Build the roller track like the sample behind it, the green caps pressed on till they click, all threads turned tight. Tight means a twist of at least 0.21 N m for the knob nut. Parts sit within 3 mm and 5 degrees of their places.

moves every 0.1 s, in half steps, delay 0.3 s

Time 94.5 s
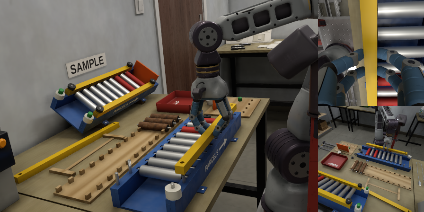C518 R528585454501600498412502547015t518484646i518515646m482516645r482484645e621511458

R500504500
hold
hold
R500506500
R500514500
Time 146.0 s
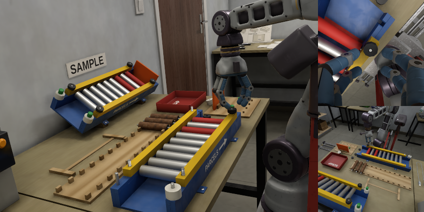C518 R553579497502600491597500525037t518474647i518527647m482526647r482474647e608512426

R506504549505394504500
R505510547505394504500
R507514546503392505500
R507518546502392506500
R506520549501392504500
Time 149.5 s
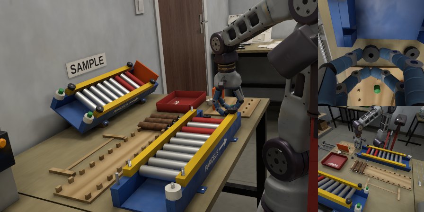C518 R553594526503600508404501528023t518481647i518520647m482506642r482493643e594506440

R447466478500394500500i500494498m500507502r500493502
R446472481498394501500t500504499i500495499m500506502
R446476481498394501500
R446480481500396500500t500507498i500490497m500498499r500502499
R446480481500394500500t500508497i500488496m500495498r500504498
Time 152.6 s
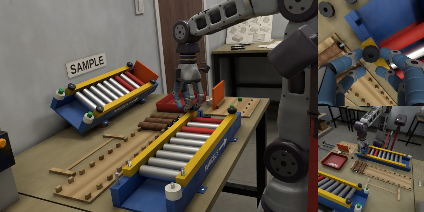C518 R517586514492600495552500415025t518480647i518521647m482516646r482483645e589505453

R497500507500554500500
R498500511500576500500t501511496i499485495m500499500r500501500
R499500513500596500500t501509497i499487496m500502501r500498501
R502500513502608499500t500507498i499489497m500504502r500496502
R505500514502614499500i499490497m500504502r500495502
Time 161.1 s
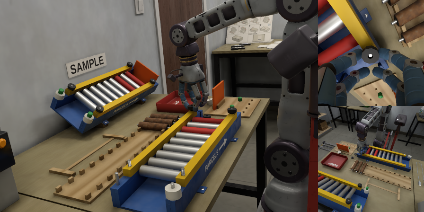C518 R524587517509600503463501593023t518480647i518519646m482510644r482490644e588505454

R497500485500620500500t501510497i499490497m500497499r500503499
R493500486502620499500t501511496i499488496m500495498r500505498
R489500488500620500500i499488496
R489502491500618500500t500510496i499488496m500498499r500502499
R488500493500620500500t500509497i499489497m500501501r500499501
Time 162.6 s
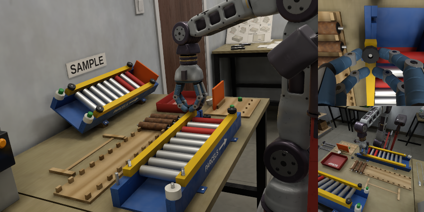C518 R519587512496600491593500462025t519479647i518520646m482509643r482490643e589505453

R515500504500388500500t500497500i500503500m500504500r500496500
R513500505500380500500t500496500i500504500m500509502r500491502
R513500508500378500500i500503500m500511502r500489502
R512500511500378500500t500500499i500501500m500510503r500490503
R509500513500380500500
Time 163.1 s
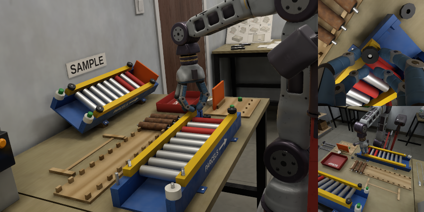C518 R523587512504600491589500546032t519475647i518523647m482513643r482486644e588505454

R505500514500380500500t500501500m500504501r500496501
R501500516500378500500
R498500516500378500500
R496500515500380500500
R493500514500380500500
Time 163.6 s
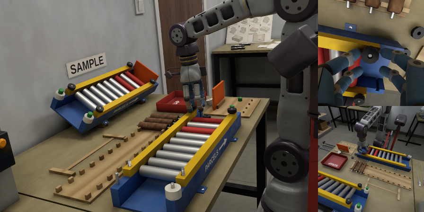C518 R525587516510600499503501600033t519475647i518525647m482524646r482476647e588505455

R491500511500380500500
R487500509500378500500
R486500507500378500500
R485500503500378500500
R486500500500380500500
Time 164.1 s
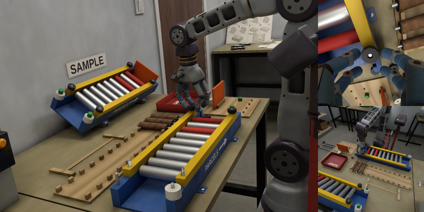C518 R522587519506600507414501551033t519475647i518525647m482524646r482476647e589505454

R485500496500380500500
R484500494500380500500
R486498490498378501500
R491500490498378501500
R494500487500378500500
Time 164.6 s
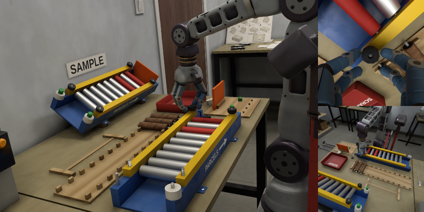C518 R518587519496600508413501450033t519475647i518525647m482524646r482476647e590505453

R495500486500382500500
R497498485500392500500
R501500487500406500500t500502500i500498500m500499501r500502500
R501500490501428502500t500506500i500495500m500496501r500505500
R501500494500450500500i500495500
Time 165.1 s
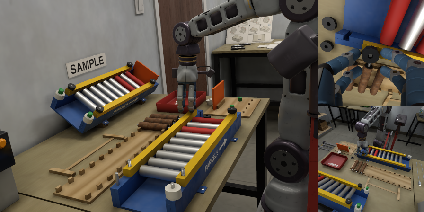C518 R516587516491600500498500400033t519475647i518525647m482524646r482476647e590505453

R501500497500474500500t500505500i500495500m500494500r500505500
R502500499t500504499i500496499m500495498r500504499
Rt500510496i500486495m500486495r500513495
Rt500516493i500478490m500480491r500520491
R500500500500502500500t500514494i500481492m500486494r500514494
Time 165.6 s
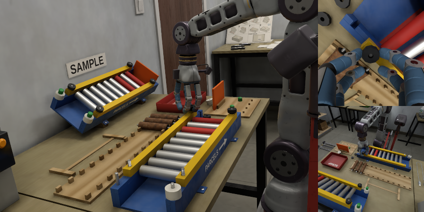C518 R517587514492600497537500407025t519480647i518521647m482519647r482481646e590505453

R498500501500516500500t500514495i500481493r500507498
R498500504500532500500t500513496i500483495m500497500r500503500
R500498507500558500500t500512496i500485495m500498500r500502500
R499500510500578500500t500511496i500486495m500499500r500501500
R501500512500600500500t500509497i500489496m500502501r500498501
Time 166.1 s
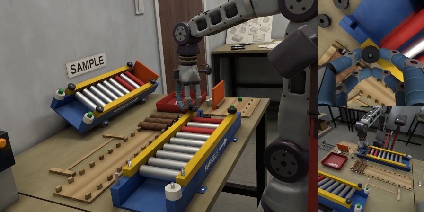C518 R517587514491600498526500404022t519481647i518519646m482506642r482494642e590505453

R503500515500612500500t500507498i500491498m500504502r500496502
R507500514500620500500t500506498i500493498m500505502r500494502
R509500513500622500500i500494499m500505502r500494502
R511500509500622500500t500505498i500495498m500504501r500495501
R513500508500622500500t500505499
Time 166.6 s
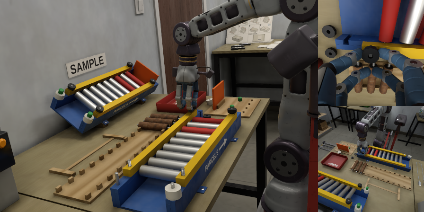C518 R517587518493600505444500417023t519480647i518520647m482510644r482490644e590505452

R515500504500622500500t500506498i500493498m500500499r500501500
R516500502500622500500t500509497i500489496m500496498r500505498
R516500499500620500500i500488496m500495498r500506498
R514500495500620500500t500509497
R512500492500622500500
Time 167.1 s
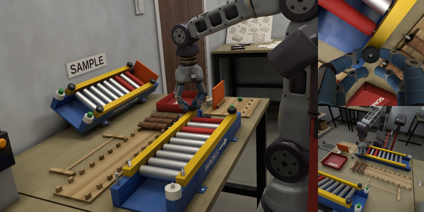C518 R521587520501600509400501509023t518480647i518520647m482512644r482487645e590505453

R510500491500622500500i500489497
R508500487500622500500t500508497i500490497m500501500r500499500
R507500486500622500500t500508498i500491498m500502501r500498501
R503500486500622500500t500507498i500492498r500497501
R500500486500622500500m500502501
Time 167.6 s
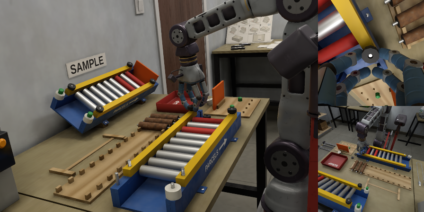C518 R524587517509600503459501591023t518480647i518519646m482509643r482491643e588505454

R497500485500620500500t500506498i499493498m500502501r500497501
R495500486500620500500i499494498m500503501r500497501
R491500487500622500500i499495498
R489500491500622500500i499495498
R486500493500622500500t501507498i499493498m500499500r500501500
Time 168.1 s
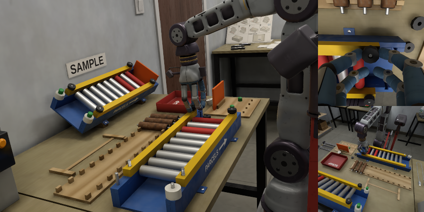C518 R524587513508600494560500580023t518480647i518519647m482512644r482488644e588505455

R485500496500620500500t501509497i499491497m500497499r500503499
R487500499500608500500i499490497m500496499r500504499
R488500501500594500500i499490497
R491500501500572500500t500508498i499491498m500499500r500501500
R494500502500548500500t500506498i499494498m500501500r500499500
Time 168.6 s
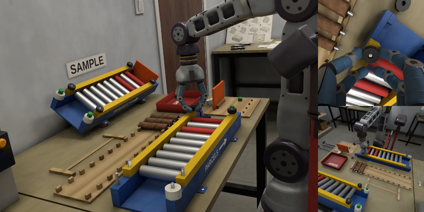C518 R520587512499600490599500489023t519480647i518520647m482511644r482489644e588505454

R500500500500510500500t500502499i500498499m500501500r500499500
R504500499500476500500t500499500i500500499
R508500497500446500500i500501500m500501500r500499500
R511500498500422500500m500502500r500498500
R513500501500400500500t500499500i500501500
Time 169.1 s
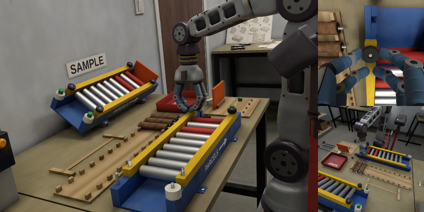C518 R519587512496600491593500462025t519479647i518520646m482510644r482489644e589505454

R514500503500388500500t500497499i500503499m500504500r500496500
R513500505500382500500t500495499i500505500m500509501r500491501
R513500508500380500500t500497499i500503500m500510502r500490502
R512500511500380500500t499500500m500509502r500492502
R509500513500380500500t500502500
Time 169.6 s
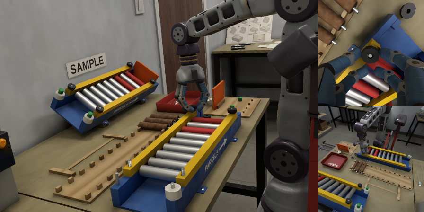C518 R522587512504600491589500545032t519475647i518523646m482515644r482485644e588505454

R506500516500380500500m500503501r500497501
R503500515500380500500
R500498514500380500500
R496498515500380500500m500501500
R493500514500380500500
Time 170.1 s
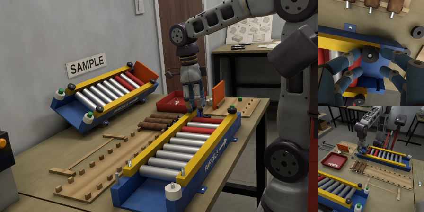C518 R525587516510600499504501600033t519475647i518525646m482524646r482476646e588505455

R489502512500380500500
R487500509500380500500
R486500507500380500500
R485500503500380500500
R484500501500380500500
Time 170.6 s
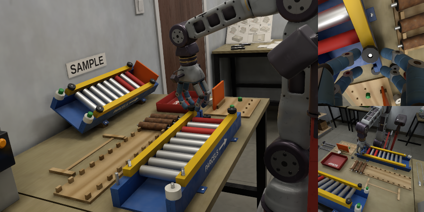C518 R523587519506600507415501553033t519476647i518525646m482525646r482476647e589505454

R485500496500380500500
R487500495500380500500
R487500492500380500500
R489498491500378500500
R491498487498378501500
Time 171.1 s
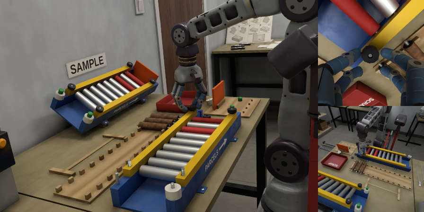C518 R518587519496600508412501453033t519476647i518525646m482525646r482476647e590505453

R494500484498382501500
R498500487500392500500
R501500487500406500500t500502500i500499500m500499500r500502500
R501500490500430500500t500505500i500496500m500495500r500505500
R501500494500452500500
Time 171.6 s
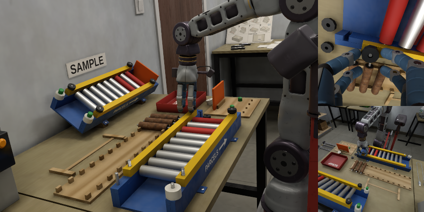C518 R516587516491600500495500400033t519476647i518525646m482525646r482476647e590505452

R501500497500474500500t500505500i500496500m500495500r500505500
Rt500499500i500496500m500496500
Rt500507497i500491497m500492497r500509497
Rt500515494i500481492m500481492r500519492
R500500500500502500500t500521491i500474488m500476488r500524488
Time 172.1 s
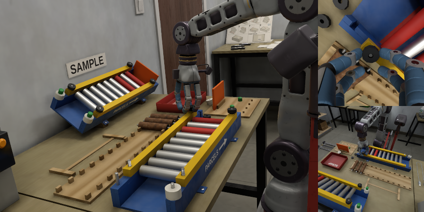C518 R517587514492600497533500406025t519479647i518521647m482519646r482482647e589505453

R501500502500516500500t500519493i500476490m500483492r500517492
R501498504500532500500m500489495r500511495
R500498507500556500500t500517494i500479492m500492497r500508497
R499500510500578500500t500515495i500481493m500493498r500507498
R501500512500600500500t500513495i500483494m500496499r500504498
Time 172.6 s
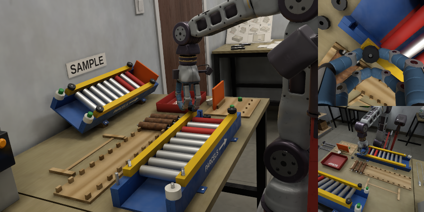C518 R517587515491600498523500403022t519481646i518519646m482506641r482495641e590505453

R505500514500614500500t500511496i500485495m500498499r500502499
R506500513500620500500t500510497i500488496m500501500r500499500
R509500513500620500500t500508497i500490497m500502501r500498501
R511500509500620500500i500491497m500503501r500498501
R514500507500622500500t500507497i500492497r500498501
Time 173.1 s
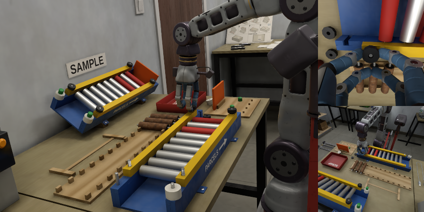C518 R517587518493600505441500419022t519481647i518519646m482507642r482494642e590505452

R515500504500622500500t500507498i500492498m500502501r500498501
R516500502500620500500t500508497i500491497r500499500
R515500497500620500500t500510497i500488496m500498499r500502499
R514500495500620500500m500497499
R512500492500622500500
